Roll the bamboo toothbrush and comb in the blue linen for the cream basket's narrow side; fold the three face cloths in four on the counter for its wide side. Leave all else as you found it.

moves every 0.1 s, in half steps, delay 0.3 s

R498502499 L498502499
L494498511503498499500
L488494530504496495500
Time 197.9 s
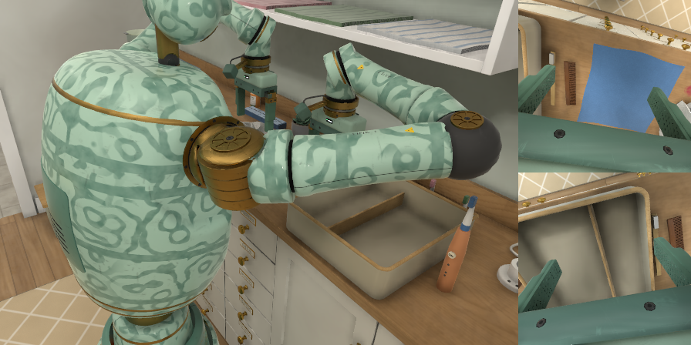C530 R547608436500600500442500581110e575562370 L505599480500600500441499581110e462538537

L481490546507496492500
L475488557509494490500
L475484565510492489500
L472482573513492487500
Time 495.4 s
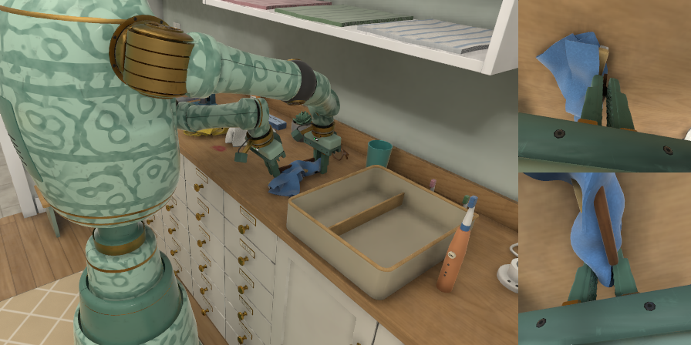C530 R557654516507600505442500581018e526567455 L521644495532591526442497581007e442609516

hold
R502504501500500500495
hold
hold
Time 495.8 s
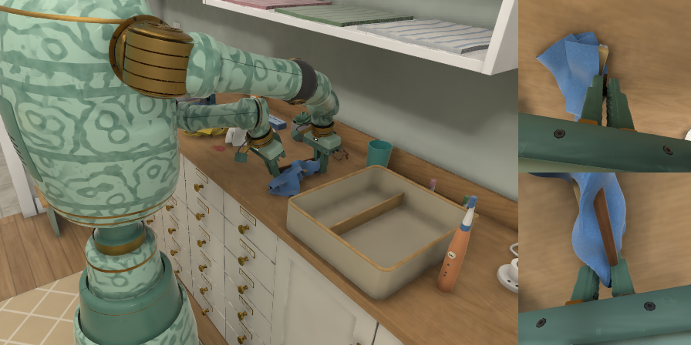C530 R557654516508600505442500581014e526566455 L521644495532591526442497581007e442609516

hold
R500504500498500499496
hold
R499506502500500500500
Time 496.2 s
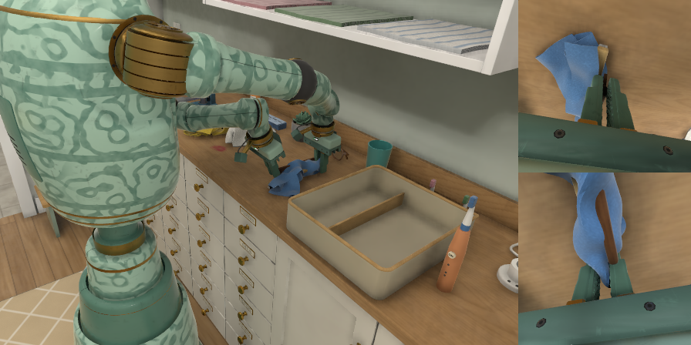C530 R557654516508600505442500581012e526566455 L521644495532591526442497581007e442609516

hold
R500504500500500500497
R500504500500500500497
R499506502500500500497
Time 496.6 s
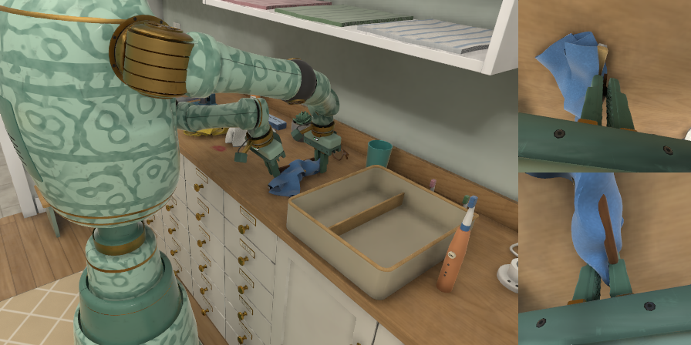C530 R557654516508600505442501581011e526567455 L521644495532591526442497581007e442609516

R499504502500500500497
R500504500500500500497
R500506500500500500497
R500504500500500500497
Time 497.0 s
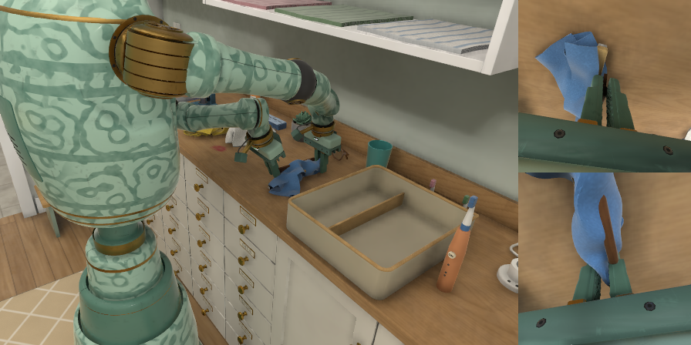C530 R557653516508600504442501581011e526567455 L521644495532591526442497581007e442609516

R500504500500500500497
R499506502500500500497
hold
hold
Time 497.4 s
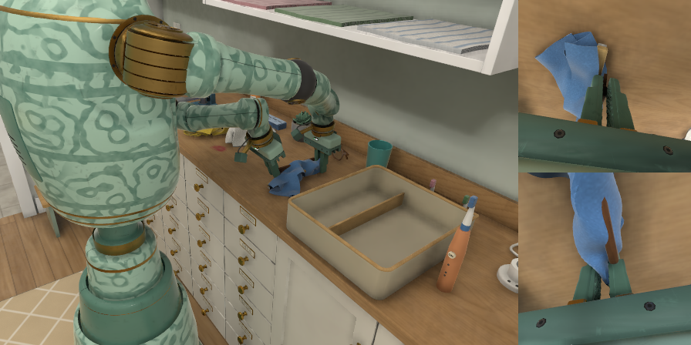C530 R557653516508600504442501581010e526567455 L521644495532591526442497581007e442609516

hold
hold
hold
hold
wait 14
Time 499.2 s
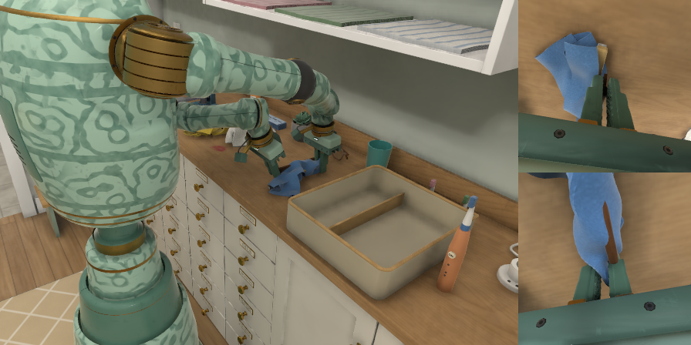C530 R557653516508600504442501581010e526567456 L521644495532591526442497581007e442609516

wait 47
L497502497
L493502496
L492502493
L489502494
R500504500502500501497 L489502494
L490502493
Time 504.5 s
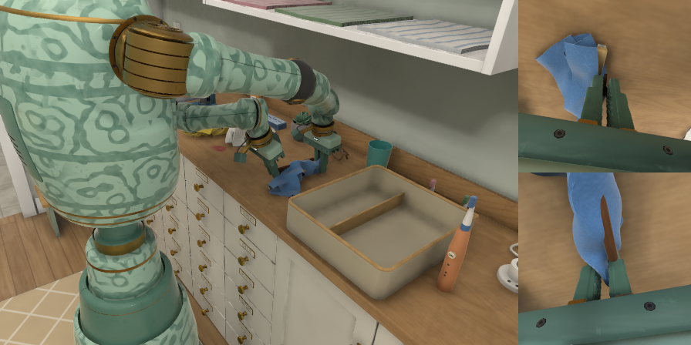C530 R557653516508600504442501581010e526567456 L520644495532591526442497581007e441610515

L492502493
L491502495
R499506502500500500497 L489502494
L490502493
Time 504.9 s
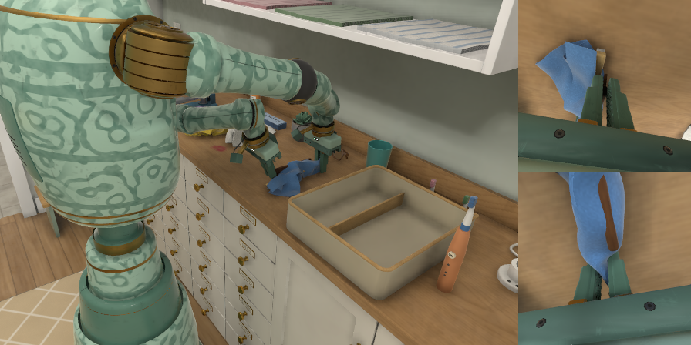C530 R557653516507600505442500581010e526566455 L518643493532591526442497581007e440611514

R500504500500500500497 L490502493e496502499
L489502494
L491502495
R499504502 L492500493
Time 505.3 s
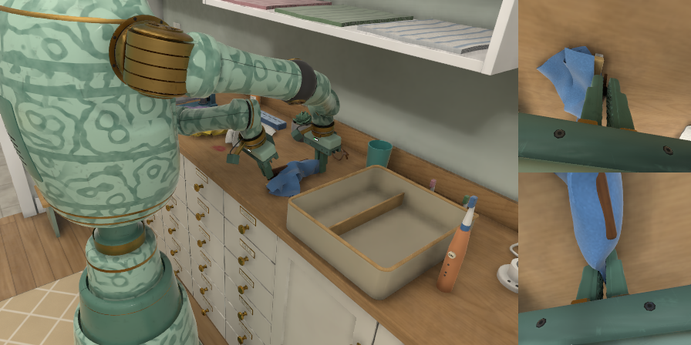C530 R557654516507600505442500581004e526567455 L516643492532591526442497581007e438612514

L490500493
R499504502500500500504 L489502494
L489502494
L491502495
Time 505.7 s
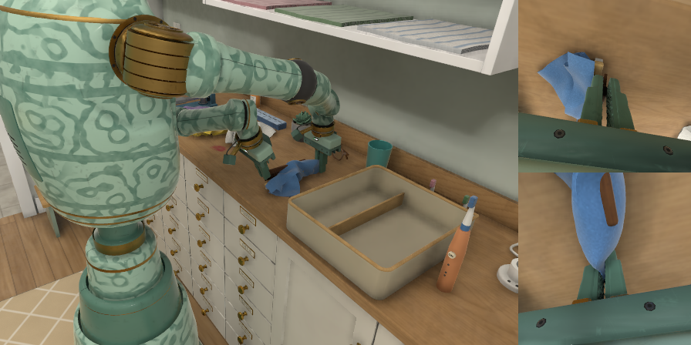C530 R557654516507600505442500581004e526567455 L514643491532591526442497581007e437613513

L491502495
L489502494
L489500494
L489500494
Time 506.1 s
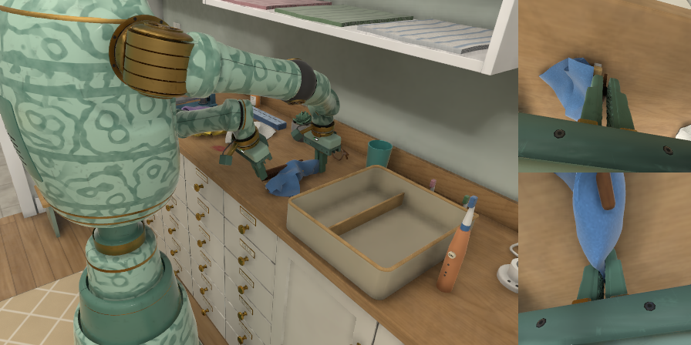C530 R557654516507600505442500581004e526567455 L512643490532591526442497581007e436613513

L489502494
L489502494
L489500494
L491500495
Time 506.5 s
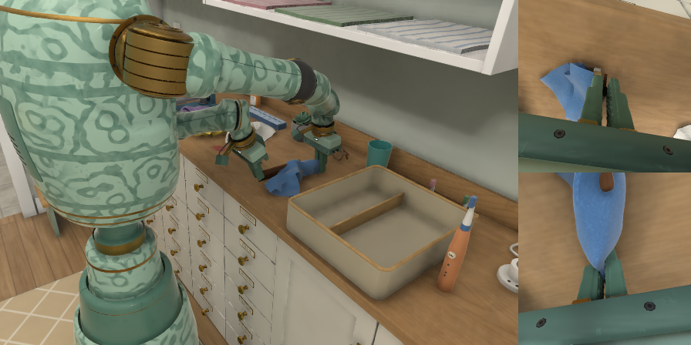C530 R557654516507600505442500581004e526567455 L509643489532591526442497581007e434615511

L491502495
L489502494
L489500494
L491500495
